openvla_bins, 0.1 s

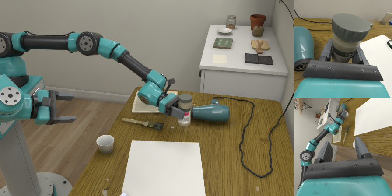R -245 32 905, 83 4 55, 16 94 -31, 63. L 158 55 1184, 79 39 -47, -60 42 -68, 52. Camera 758, -3 -86 -51

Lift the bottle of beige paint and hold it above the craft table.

133 122 136 126 111 124 172 119 123 127 128 129 129 120
